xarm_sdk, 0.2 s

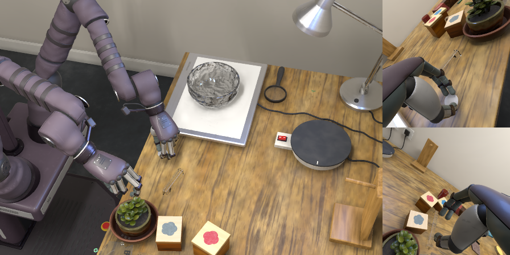R 556 -244 246, 21 -3 -98, 97 -12 21, 36, tips 14 17 139, 24 68 140, 6 67 140, -9 32 70, -22 31 62. L 544 50 40, -5 -4 -100, -77 64 1, 16, tips 14 -23 140, 24 -51 141, 7 -58 140, -9 -35 59, -23 -34 54. Camera 1012 -958 1428, -22 62 -76, 96 28 -5
right.set_servo_cartesian([555.7, -244.0, 245.8, 167.9, 0.1, 83.0])
right.set_gripper_position(264)
right.move_thumb(14.5, 16.9, 139.1)
right.move_index(24.0, 67.5, 140.5)
right.move_middle(6.4, 67.3, 140.4)
right.move_ring(-8.7, 31.8, 69.7)
right.move_little(-22.3, 31.4, 62.3)
left.set_servo_cartesian([544.2, 49.7, 40.3, 179.4, -3.6, -129.9])
left.set_gripper_position(123)
left.move_thumb(14.3, -22.8, 139.6)
left.move_index(23.5, -50.7, 140.6)
left.move_middle(6.5, -57.8, 140.4)
left.move_ring(-8.7, -35.5, 59.3)
left.move_little(-22.9, -33.9, 54.2)

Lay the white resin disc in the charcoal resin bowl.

right.set_servo_cartesian([555.8, -244.0, 245.7, 167.9, 0.1, 82.9])
right.set_gripper_position(265)
right.move_thumb(14.6, 16.7, 139.1)
right.move_index(24.0, 67.8, 140.4)
right.move_middle(6.3, 67.1, 140.3)
right.move_ring(-9.3, 32.6, 69.1)
right.move_little(-22.3, 31.4, 62.2)
left.set_servo_cartesian([545.1, 51.9, 42.4, 179.5, -3.6, -129.9])
left.set_gripper_position(11)
left.move_thumb(15.9, -29.8, 137.9)
left.move_index(22.6, -47.9, 139.0)
left.move_middle(6.4, -54.6, 139.3)
left.move_ring(-8.7, -35.5, 59.2)
left.move_little(-22.9, -34.0, 54.2)
